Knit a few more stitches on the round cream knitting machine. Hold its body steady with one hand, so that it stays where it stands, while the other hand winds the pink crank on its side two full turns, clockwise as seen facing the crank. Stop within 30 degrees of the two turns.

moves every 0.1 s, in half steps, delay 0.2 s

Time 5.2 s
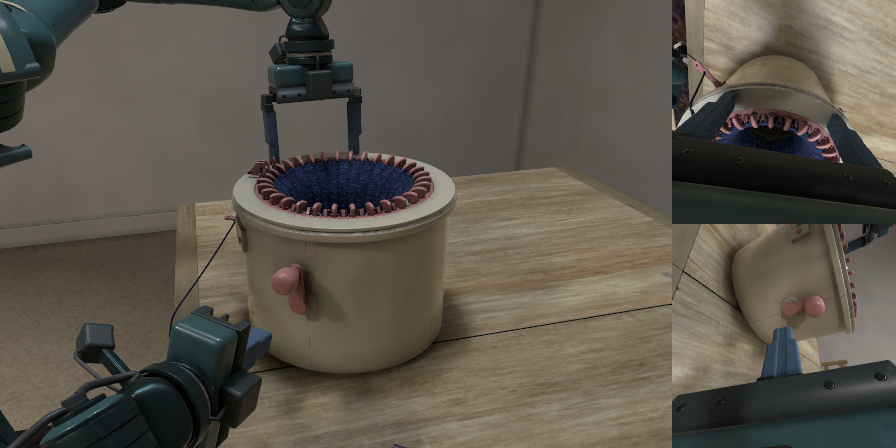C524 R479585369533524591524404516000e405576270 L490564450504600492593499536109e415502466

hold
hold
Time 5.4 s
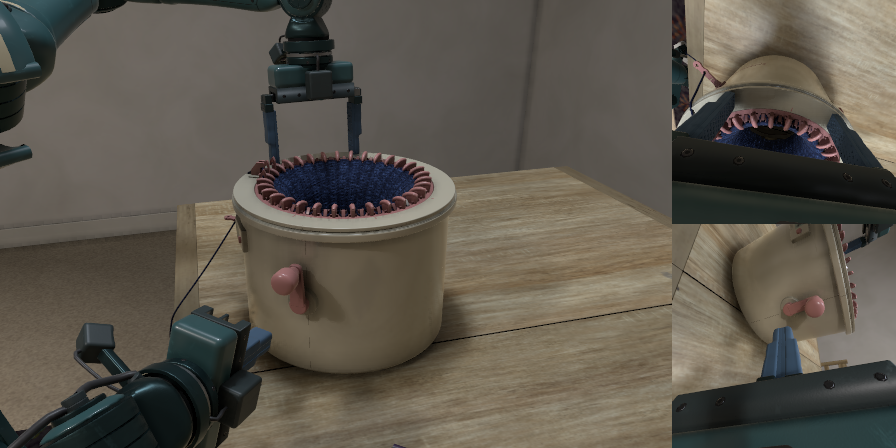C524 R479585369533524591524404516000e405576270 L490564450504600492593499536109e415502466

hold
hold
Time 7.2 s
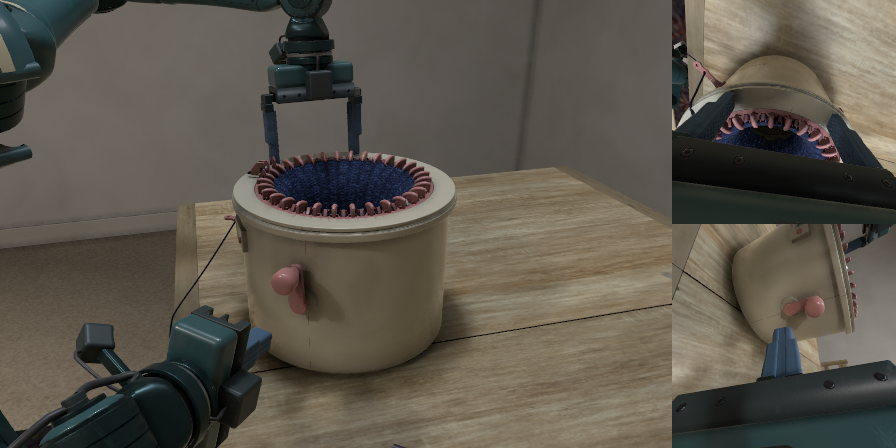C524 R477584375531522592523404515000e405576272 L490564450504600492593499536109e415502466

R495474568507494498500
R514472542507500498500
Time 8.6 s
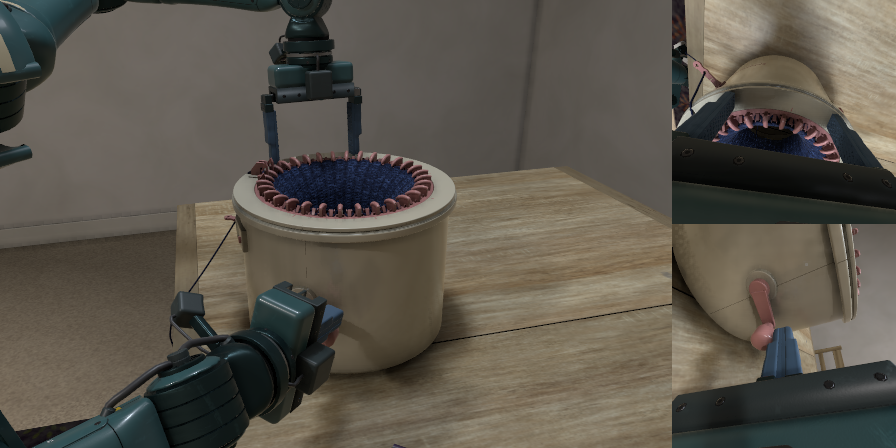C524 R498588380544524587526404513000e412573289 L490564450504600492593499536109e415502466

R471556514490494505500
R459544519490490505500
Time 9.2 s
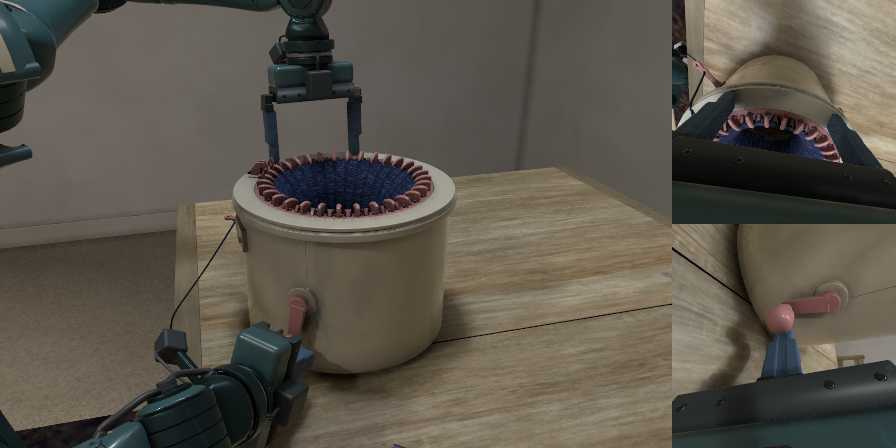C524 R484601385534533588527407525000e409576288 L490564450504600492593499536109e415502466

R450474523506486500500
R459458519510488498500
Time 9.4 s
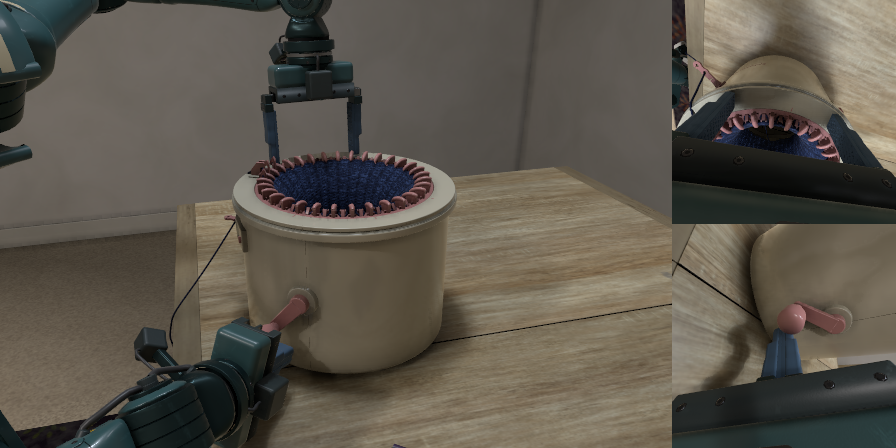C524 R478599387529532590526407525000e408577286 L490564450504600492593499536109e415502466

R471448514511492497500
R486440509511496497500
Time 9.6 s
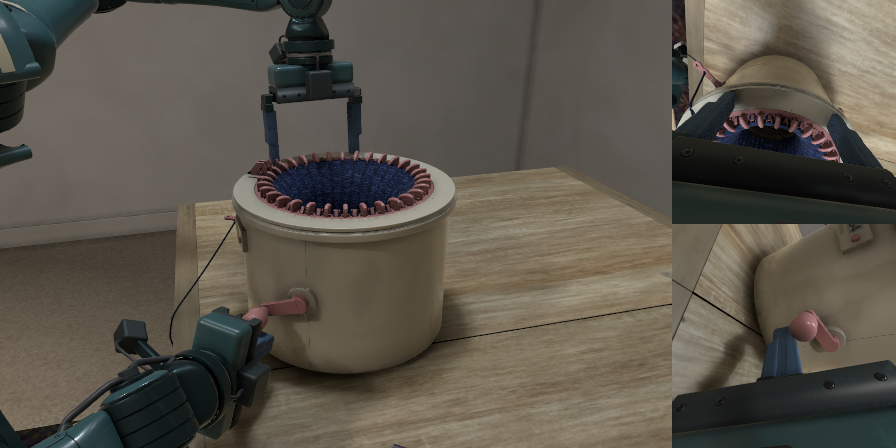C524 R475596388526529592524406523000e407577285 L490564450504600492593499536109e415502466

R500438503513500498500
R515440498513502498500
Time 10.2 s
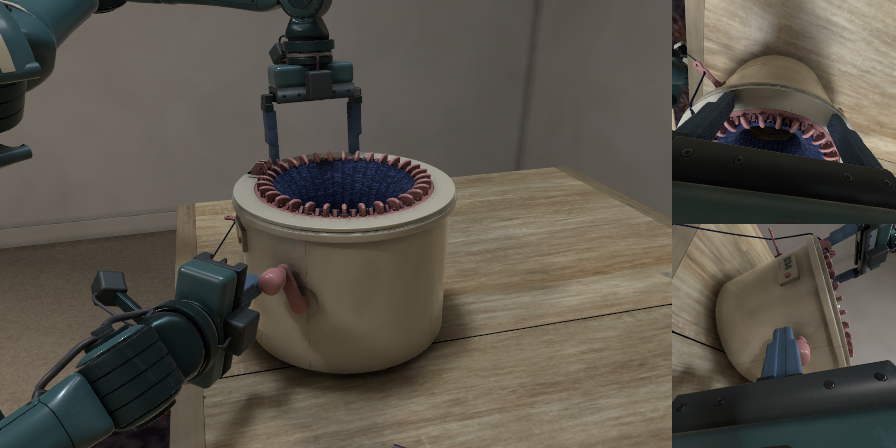C524 R479577387531516594521403509000e409576283 L490564450504600492593499536109e415502466

R560496478503514500500
R558514480497514500500
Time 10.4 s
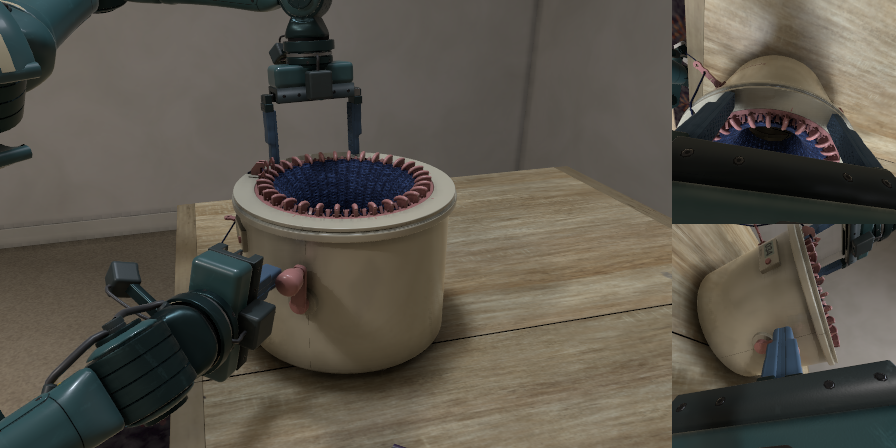C524 R484575385534514593521403507000e410575284 L490564450504600492593499536109e415502466

R557528481493514502500
R549544482490512505500
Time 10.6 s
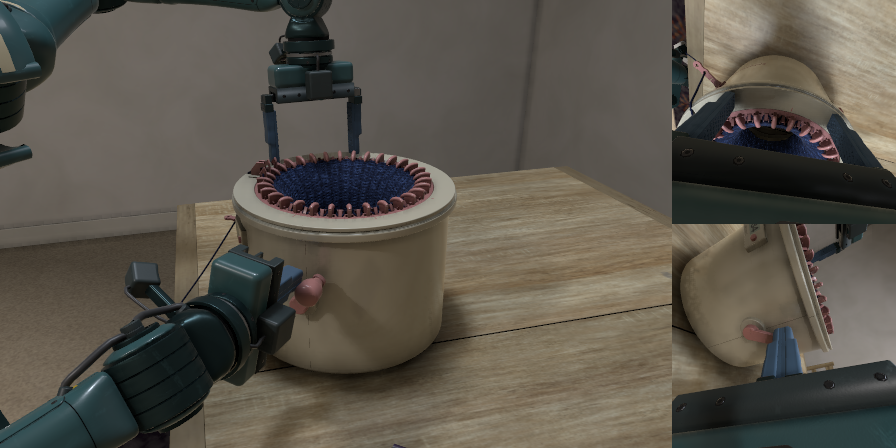C524 R490576383539514591522403506000e411574285 L490564450504600492593499536109e415502466

R538554488489508506500
R522562493489504506500
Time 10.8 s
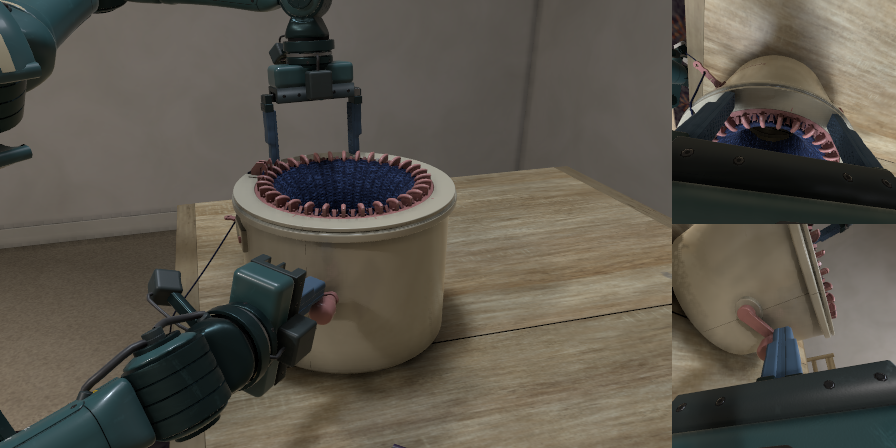C524 R495580381543518589523403508000e412573287 L490564450504600492593499536109e415502466

R510566498489502506500
R495566503488500505500
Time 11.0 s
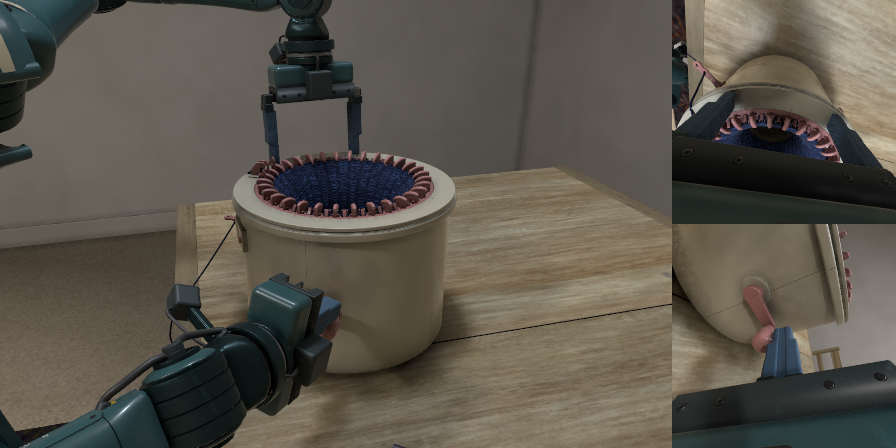C524 R497586380543522587525404512000e412572289 L490564450504600492593499536109e415502466

R481562510488496505500
R467554516489492506500
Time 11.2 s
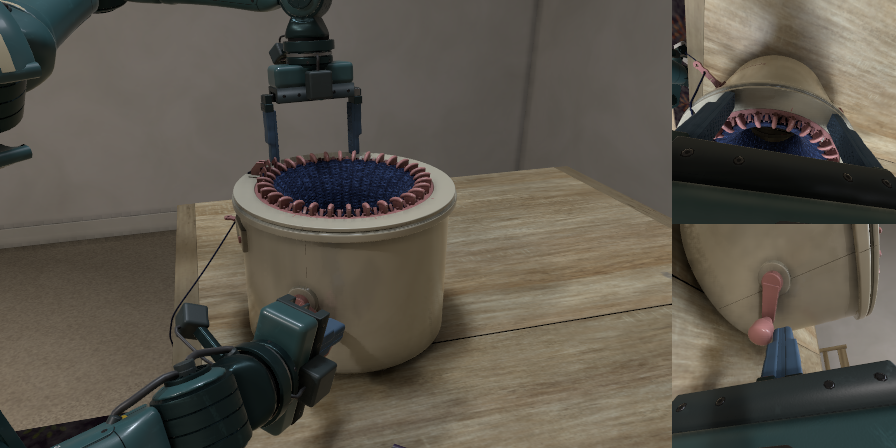C524 R497592380543526586527405516000e412573290 L490564450504600492593499536109e415502466

R456544519490490505500
R447528523495486503500
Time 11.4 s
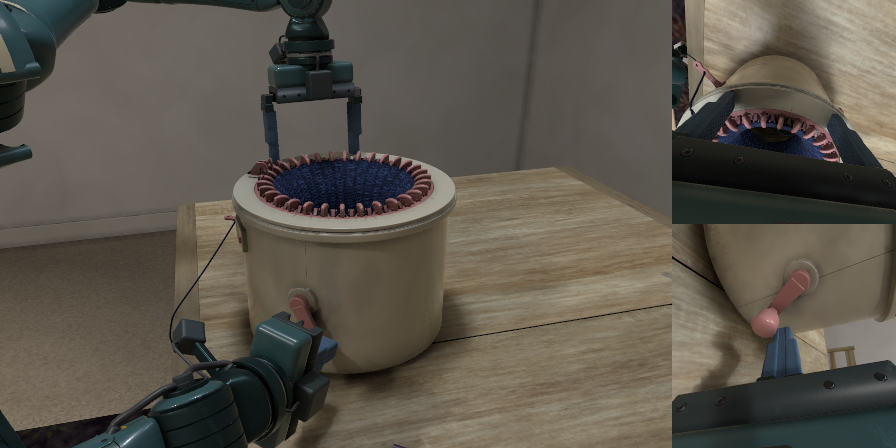C524 R494598381540531586528406520000e411574290 L490564450504600492593499536109e415502466

R446514524499486501500
R445496526500486500500
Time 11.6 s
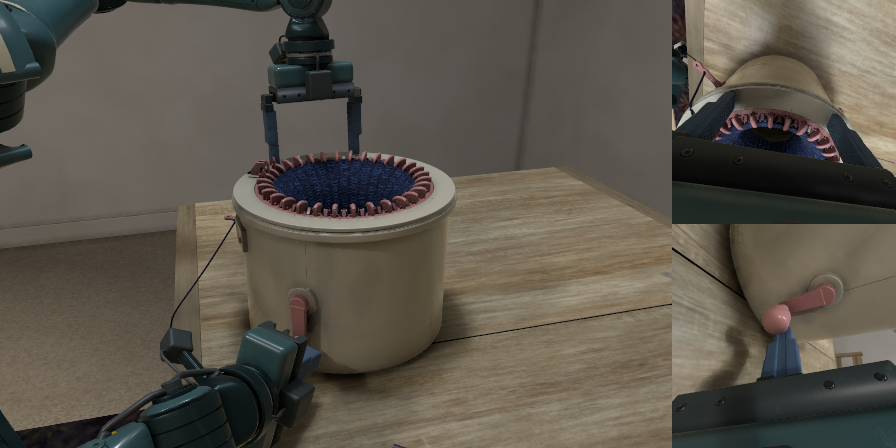C524 R486602384535533588528407524000e410576289 L490564450504600492593499536109e415502466

R446482524503486500500
R453466522507488498500
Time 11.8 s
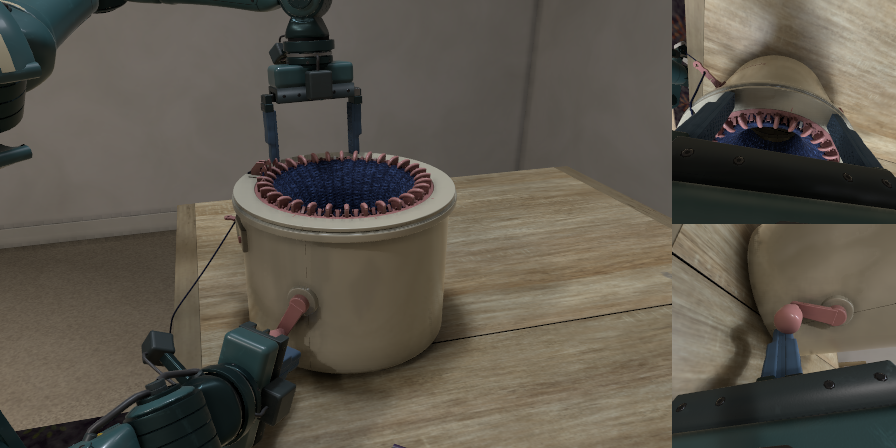C524 R482601385532533589527407525000e408577287 L490564450504600492593499536109e415502466

R463454518510490498500
R475446513511492497500
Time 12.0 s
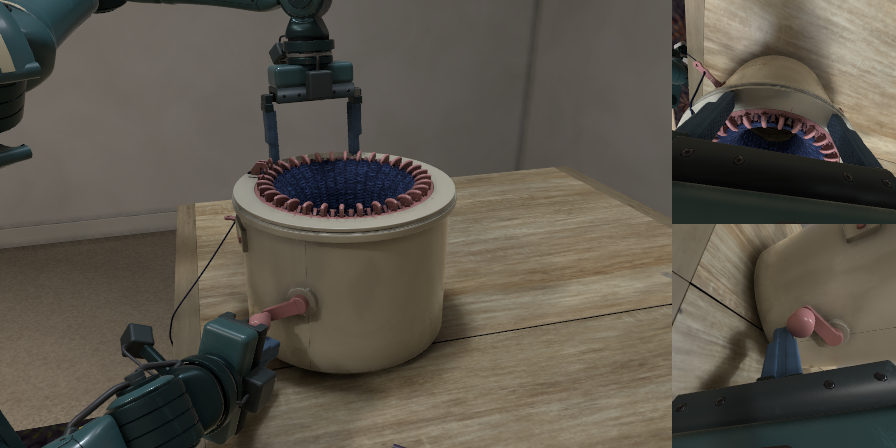C524 R476598388528530591525406524000e408577285 L490564450504600492593499536109e415502466

R491440508511496497500
R506438503513500498500
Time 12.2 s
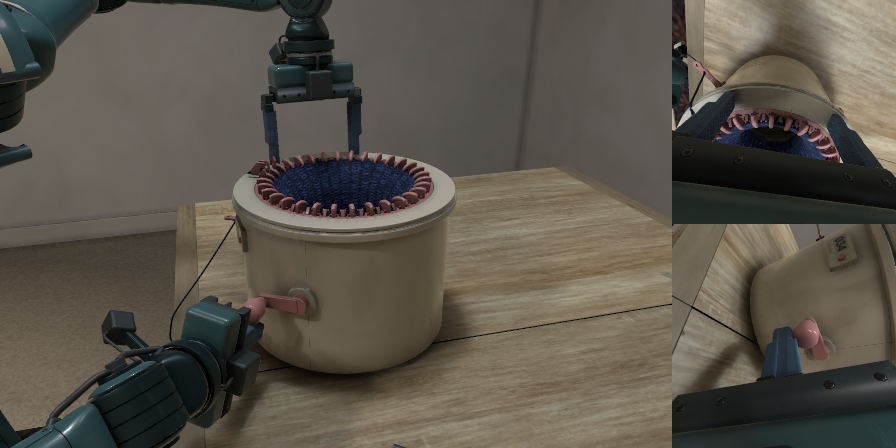C524 R473592389526526593523405521000e407577284 L490564450504600492593499536109e415502466

R518440498513504498500
R528452493511506497500
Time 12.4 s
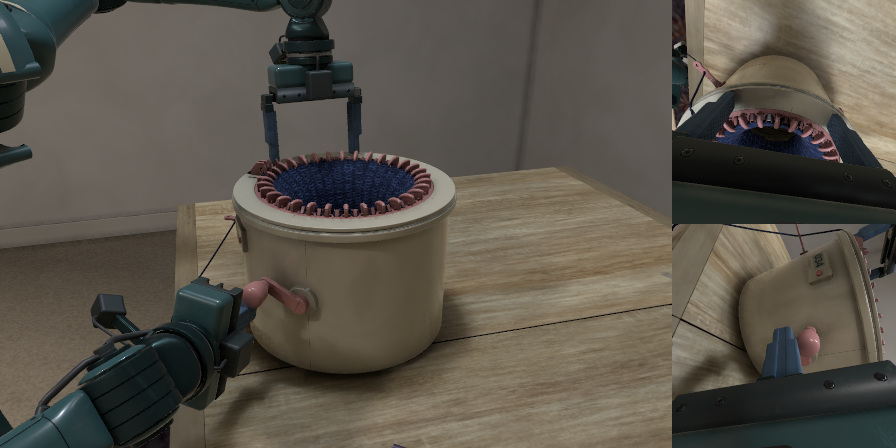C524 R473585389526522594522404516000e408577283 L490564450504600492593499536109e415502466

R533464490508506497500
R529478491504506498500
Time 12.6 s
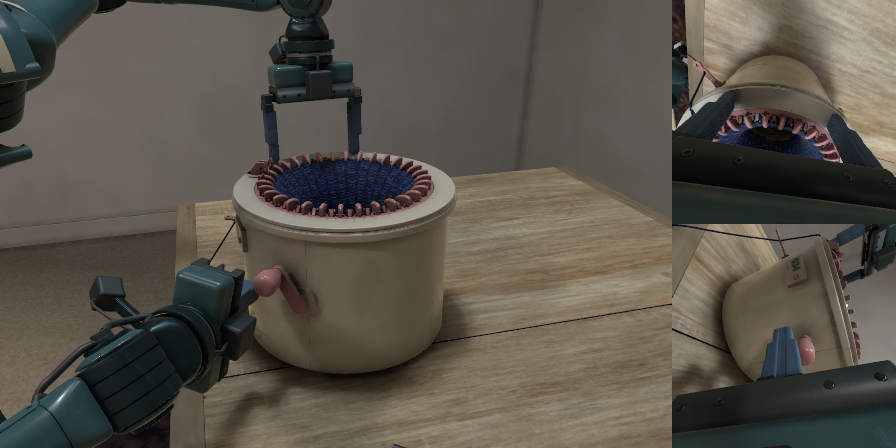C524 R476579388528518594521403512000e408576283 L490564450504600492593499536109e415502466

R522488493503506500500
R514496496
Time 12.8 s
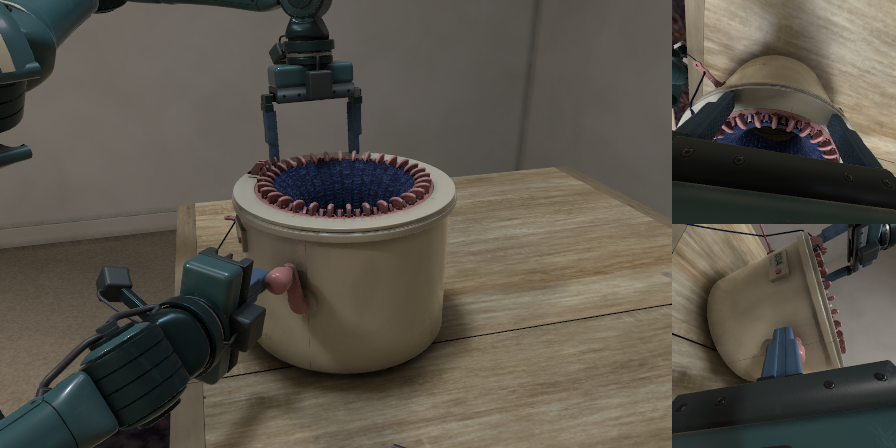C524 R479576387531515594521403509000e409575283 L490564450504600492593499536109e415502466

hold
hold
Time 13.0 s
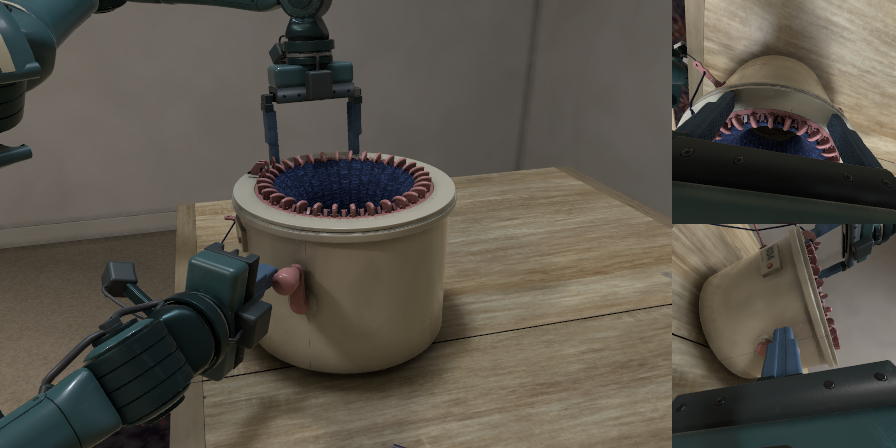C524 R480576386531515594521403508000e409575283 L490564450504600492593499536109e415502466

hold
hold
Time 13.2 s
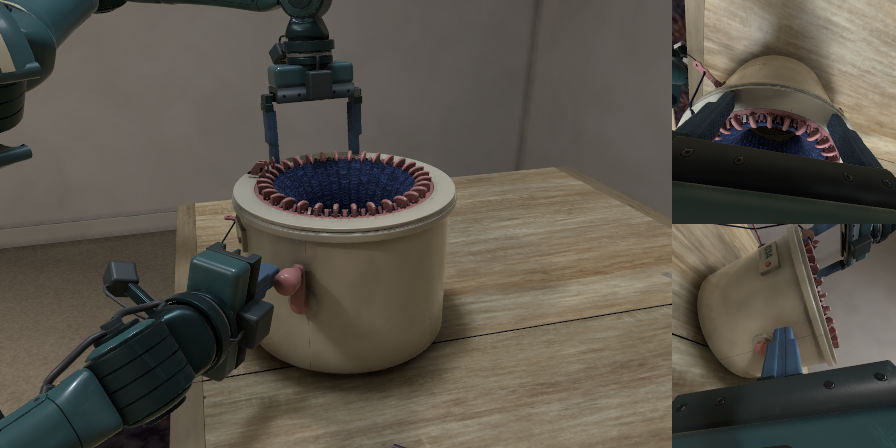C524 R480576386531515594521403508000e409575283 L490564450504600492593499536109e415502466

hold
hold
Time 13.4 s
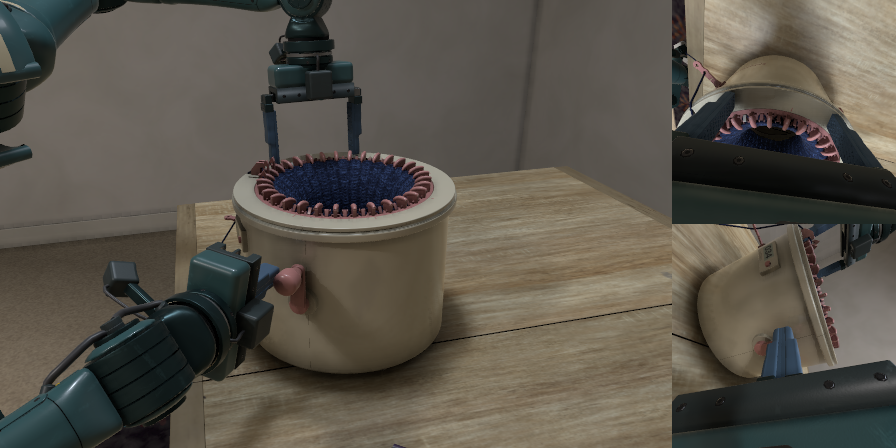C524 R480576386531515594521403508000e409575283 L490564450504600492593499536109e415502466

hold
hold
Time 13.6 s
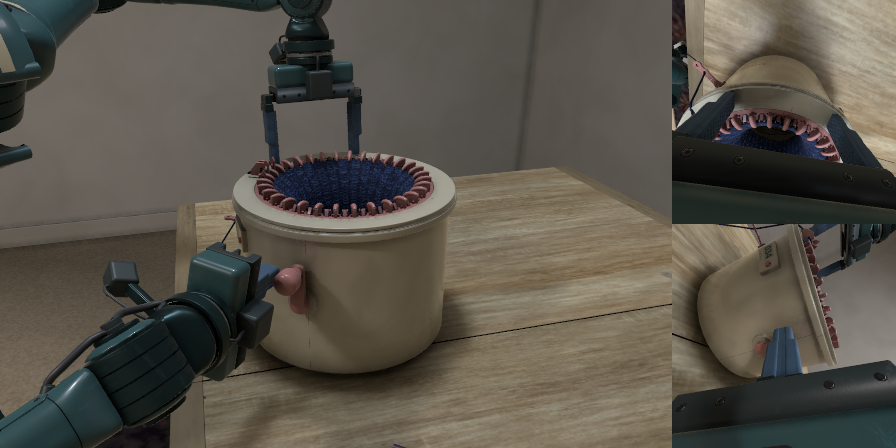C524 R480576386531515594521403508000e409575283 L490564450504600492593499536109e415502466

hold
hold
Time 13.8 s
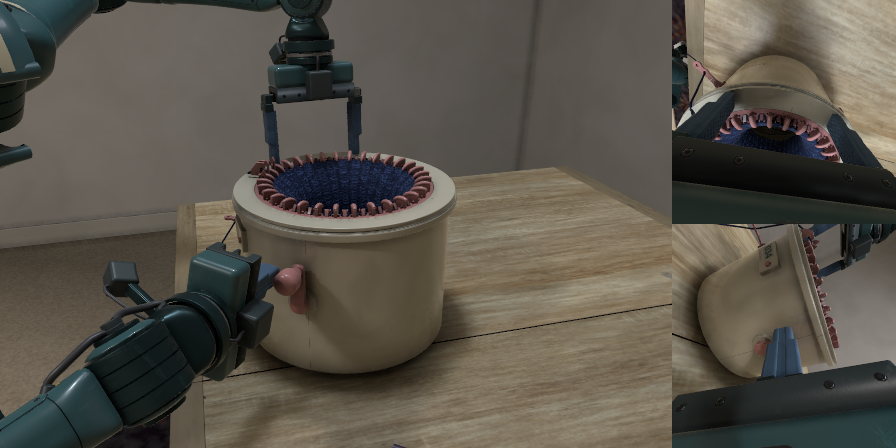C524 R480576386531515594521403508000e409575283 L490564450504600492593499536109e415502466

hold
hold
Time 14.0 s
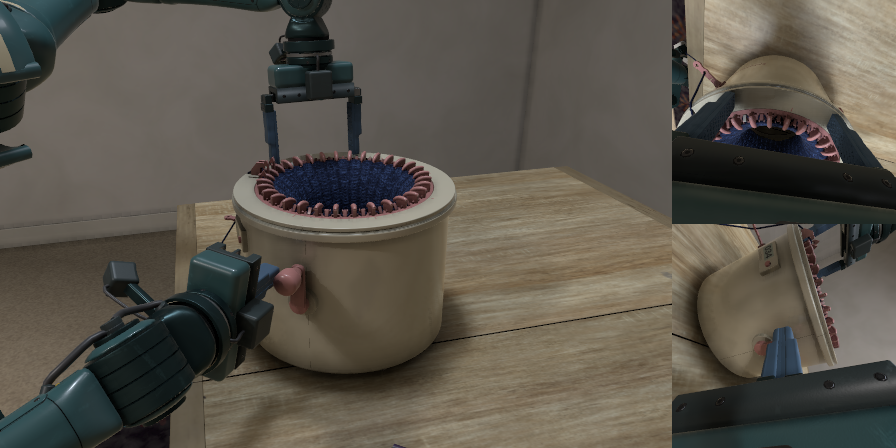C524 R480576386531515594521403508000e409575283 L490564450504600492593499536109e415502466

hold
hold
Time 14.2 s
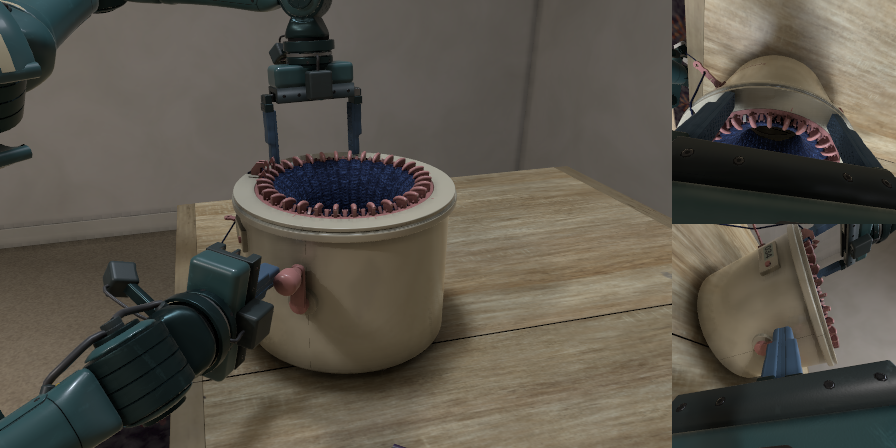C524 R480576386531515594521403508000e409575283 L490564450504600492593499536109e415502466

hold
hold
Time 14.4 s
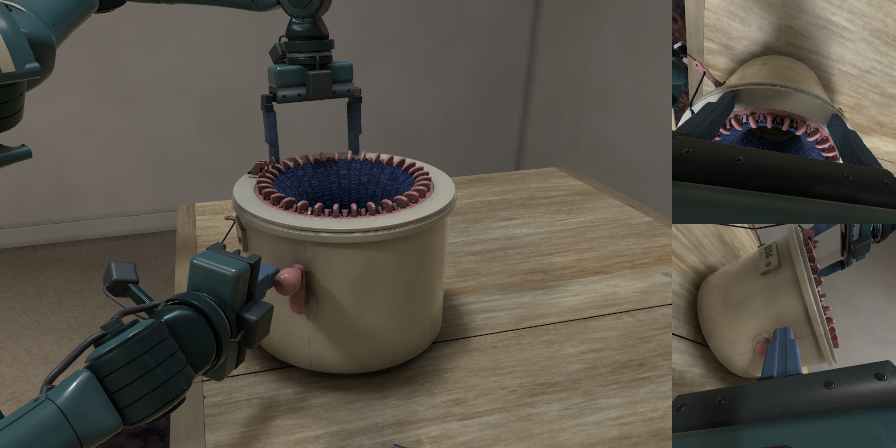C524 R480576386531515594521403508000e409575283 L490564450504600492593499536109e415502466

hold
hold
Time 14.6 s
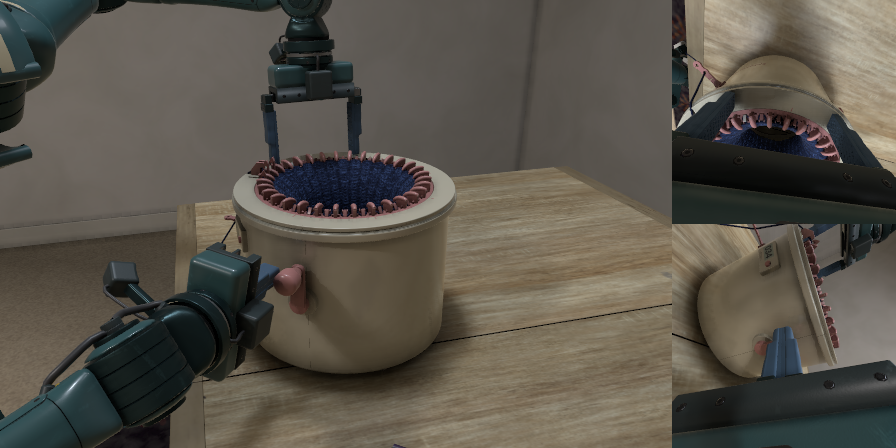C524 R480576386531515594521403508000e409575283 L490564450504600492593499536109e415502466

hold
R493504493497498500500 L496524510
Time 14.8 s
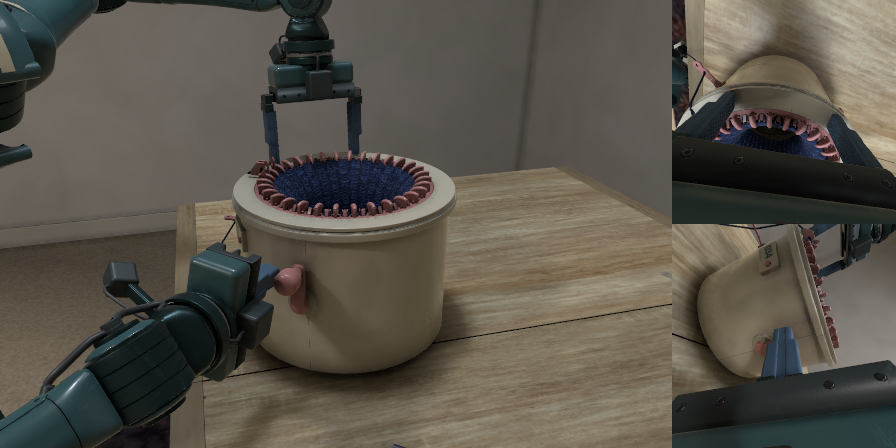C524 R480576386531515594521403508000e409575283 L490564450504600492593499536109e415502466

R484506485 L494526519499498501500
R485504484 L494526519500492503500
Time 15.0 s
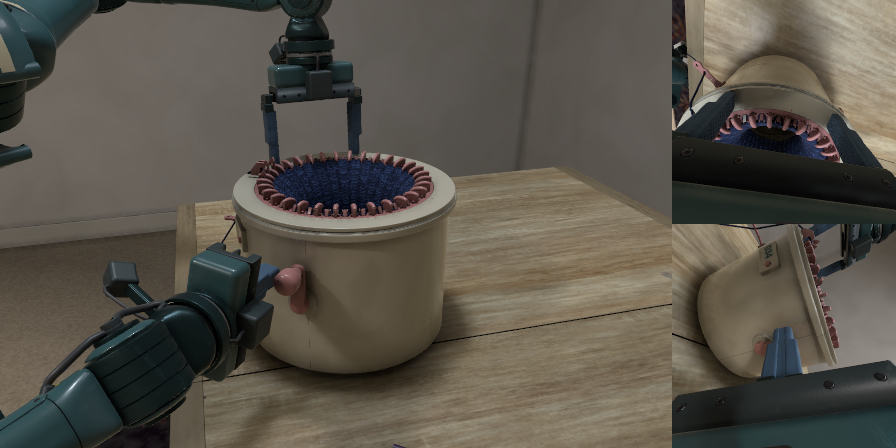C524 R479576385531516594521403509000e409575282 L490564450504600492593499536109e414502466

R489500485500498500500 L496526513500482503500
R493498478 L498526509500472503500
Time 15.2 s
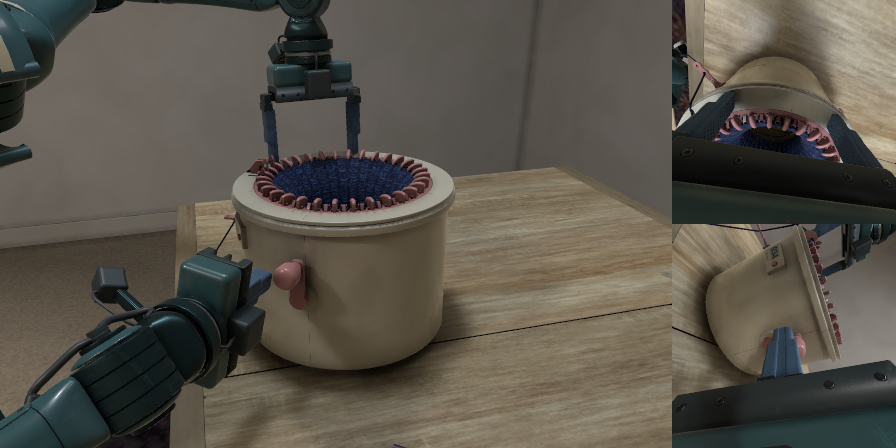C524 R477576383531516594521403509000e408576279 L490564451504600492592500540109e414502466

R493498469500500500540 L499526507500466503500
R493496469500500500540 L497526506500466503500
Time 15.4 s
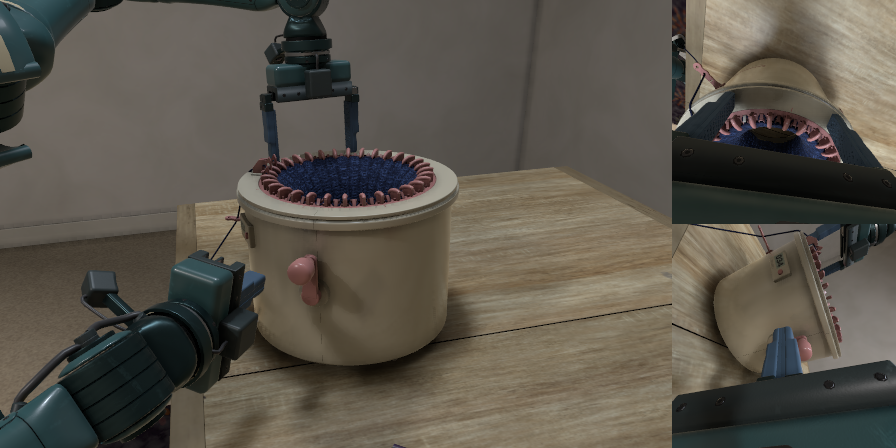C524 R476576381530515594521403509000e407576277 L490564451505600492588500547109e413501466

R493496469499500501540 L497526506500464503500
R491496468499500501540 L497528506500464503500
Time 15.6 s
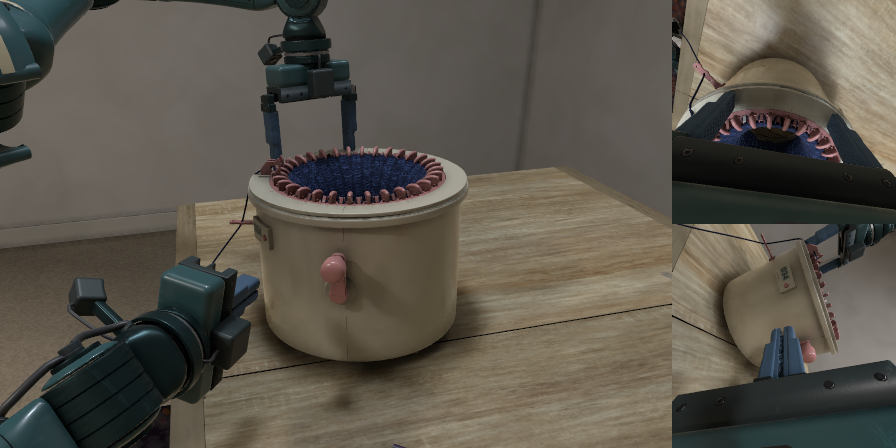C524 R475575377530515594521403509011e405576273 L490564451506600492582500558109e413500465

R491496468500500500540 L497528506500464503500
R490496469500500500540 L496528504500466503500
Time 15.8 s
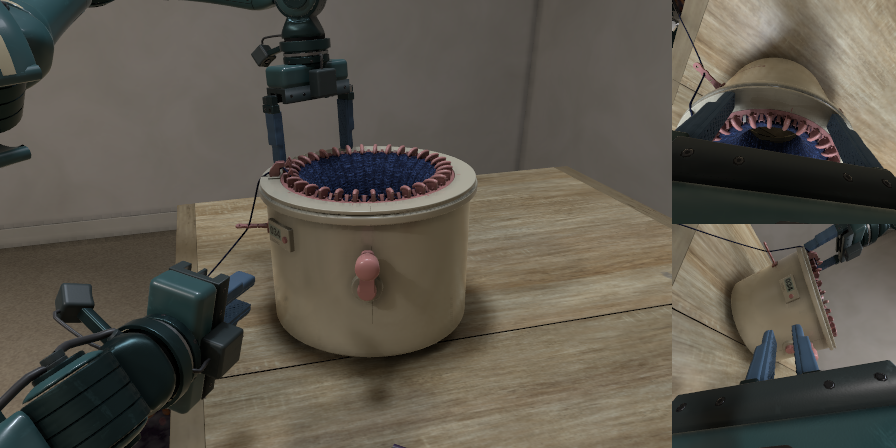C524 R474574373530516594521403509029e404576270 L490564452507600493573500569109e412499465

R490496469500498500540 L495528506500466503500
R491496468500498500540 L495528506500474503500
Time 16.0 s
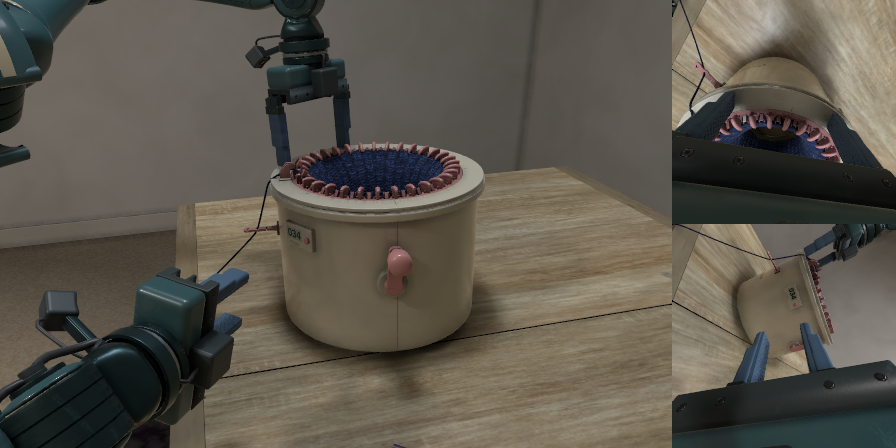C524 R473574369531515594521403509047e402577267 L490564452508599494563500577109e412498465

R493498469499500501540 L496526504500482506500
R493498478499500501540 L504524498500490506500
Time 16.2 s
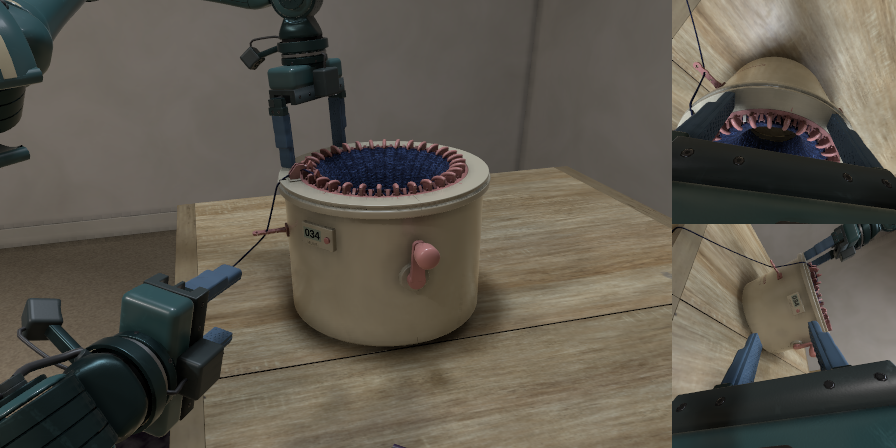C524 R471573365530515594521403509070e401577264 L490564452509599495553499585110e412498464

R496498486500500500536 L511522494500496503500
R498500493 L507522495
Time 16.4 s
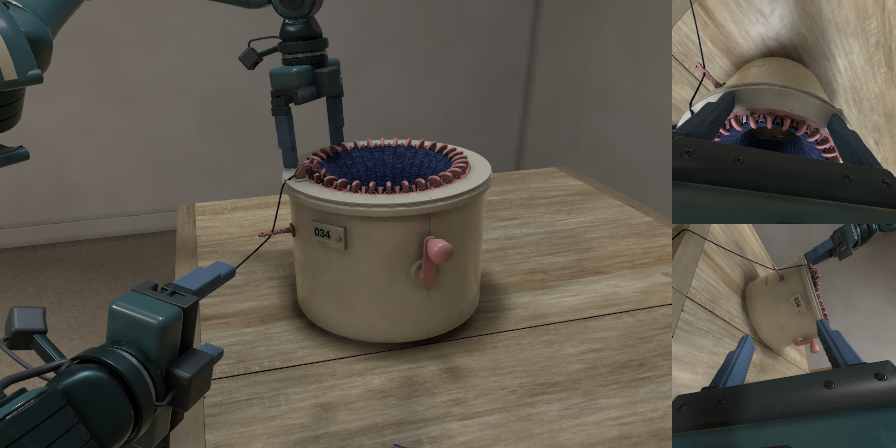C524 R471573363530516594521403510083e399576261 L491564452509600495551500586110e413497464

hold
hold
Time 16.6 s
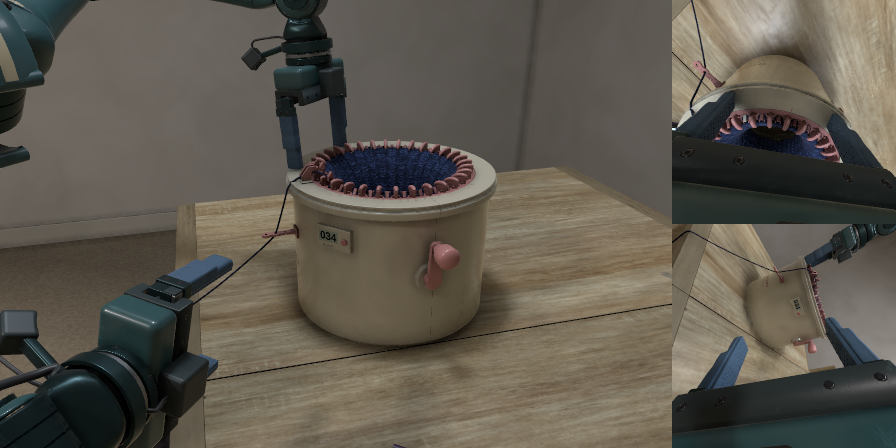C524 R470573362530515594521403509101e399577261 L492564451508600495551500586109e414498464

hold
hold
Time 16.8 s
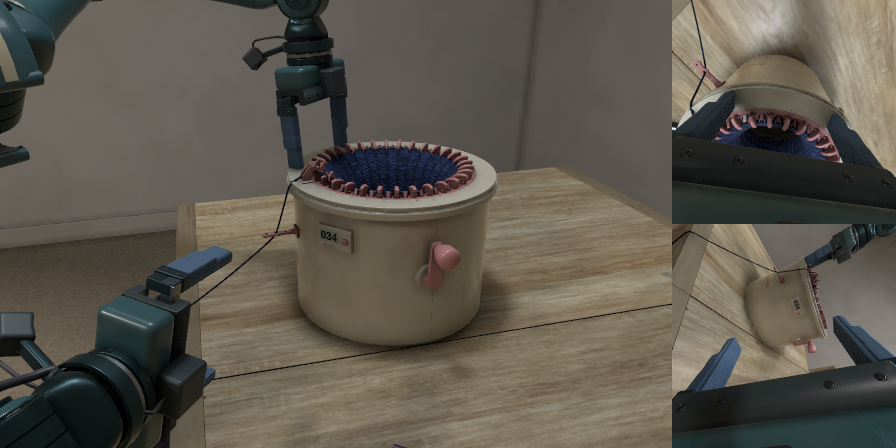C524 R470573361530515594521403509110e399577260 L492564451508600495551500586109e414498464

hold
hold
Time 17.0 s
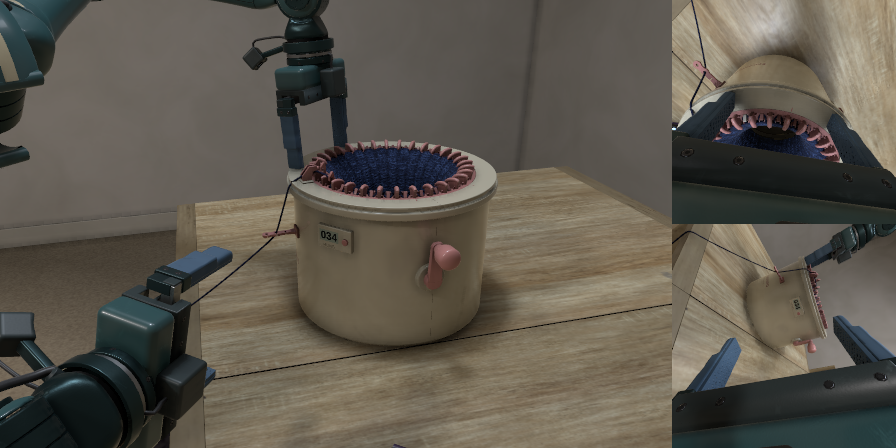C524 R470573361530515594521403509110e399577261 L492564451508600495551500586109e414498464

L500498497
L500472497
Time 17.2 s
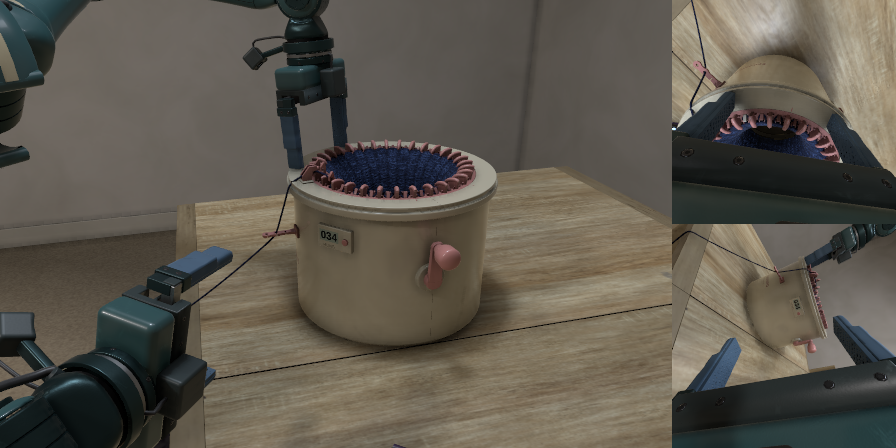C524 R470573361530515594521403509110e399577261 L492564451508600495551500586109e414498464

L501436499505500494500
L496414496510500485500
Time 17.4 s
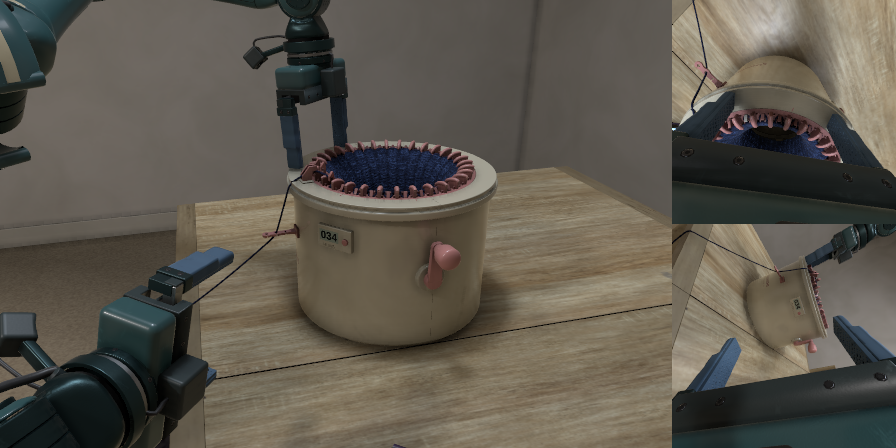C524 R471573362530516594521403509110e399577261 L492560451508600496551500586110e414497464

R500500500 L485418490513500482500
L476432484514500481500
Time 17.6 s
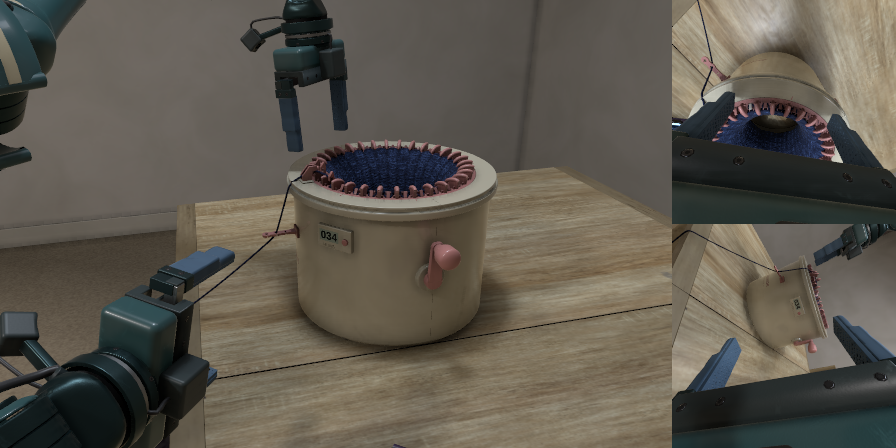C524 R470573362530516594521403509110e399577261 L491553451512599499551495586110e411495463

L472454480512500484500e453504498
L473474482509500487500e466522505
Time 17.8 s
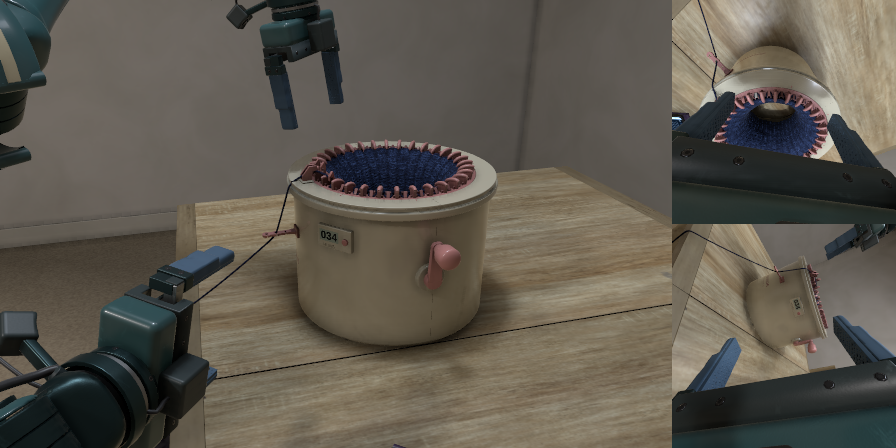C524 R471573362530516594521403509110e399577261 L488543448521598506550484585110e405493462

L485490490e482518505
hold
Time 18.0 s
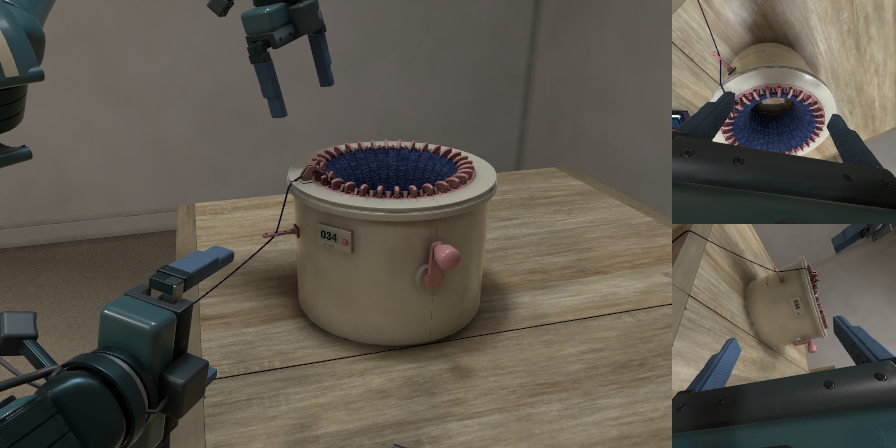C524 R470573362530516594521403509110e399577261 L486542447524597508549481585110e401495463

hold
hold
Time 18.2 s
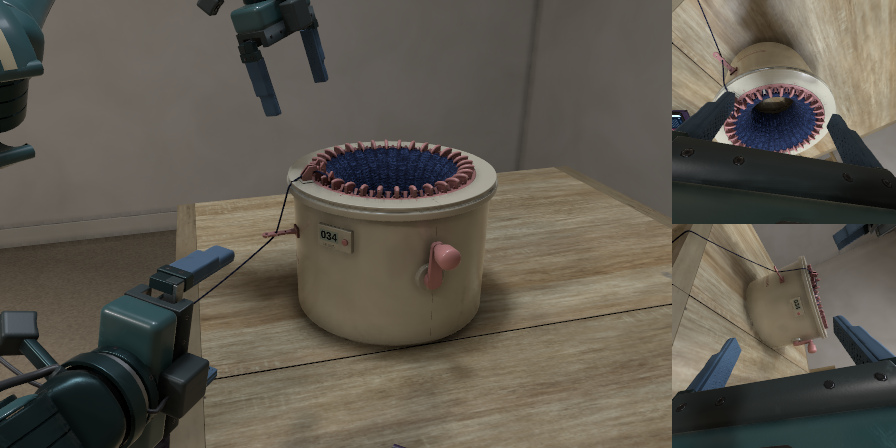C524 R470573362530516594521403509110e399577261 L485541446525596509549480585110e400496463

hold
hold
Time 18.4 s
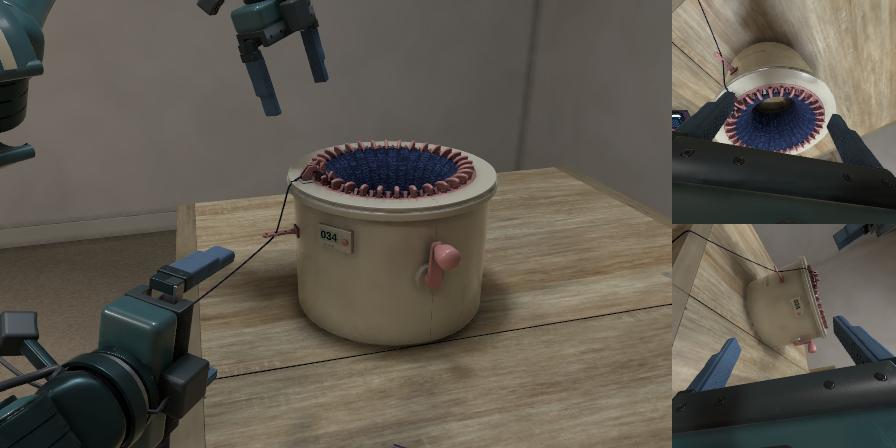C524 R471573362530516594521403509110e399577261 L485541446525597508549480585110e400496463

R500500500
hold
